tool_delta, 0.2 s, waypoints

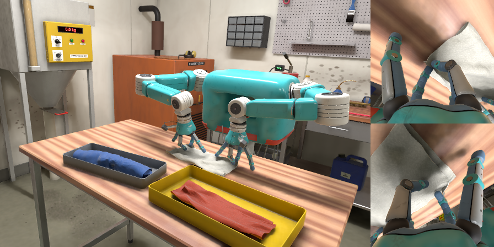R 30 425 1103, 16 97 19, 64 -25 73, 20, tips 0 -18 122, 87 0 116, 0 16 121, -89 0 115. L 207 421 949, 0 100 1, -66 1 -75, 0, tips 0 7 122, 76 0 122, 0 -6 123, -83 0 119. Base. Camera 450, 1 28 96, 100 -4 0

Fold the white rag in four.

R500500500500500500529t500488501i507500495m500516502r494500495 L500500500t500479485i500500500m500533472r498500498 B500500500
